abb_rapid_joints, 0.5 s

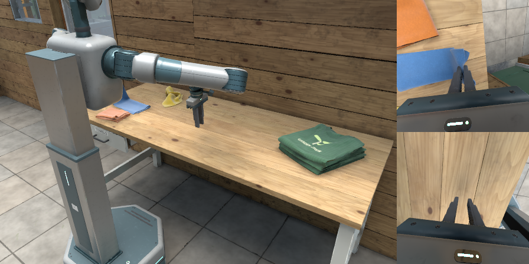R joints 75 62 -99 130 64 -76 -18, 452 -303 892, 9 0 -100, -100 -1 -9, 28. L joints 90 62 -111 105 73 -80 44, 555 474 917, 2 26 -97, 5 97 26, 7. Torso joints 783. Base. Camera -760 -1212 1648, 70 53 -47, 59 -81 -3
T_ROB_R: MoveAbsJ [74.7,61.9,-99.0,130.3,64.4,-76.3,-18.0], vmax, fine, tool0;
T_ROB_R: g_MoveTo 28.3;
T_ROB_L: MoveAbsJ [90.1,62.1,-110.9,105.2,72.8,-79.8,44.0], vmax, fine, tool0;
T_ROB_L: g_MoveTo 7.3;
Set_torso [783.1];
Set_base [0.0,0.0,0.0];

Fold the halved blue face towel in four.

T_ROB_L: MoveAbsJ [90.2,50.8,-111.5,111.4,69.3,-91.9,60.7], vmax, fine, tool0;
T_ROB_L: g_MoveTo 4.0;
Set_base [0.0,-0.1,0.0];
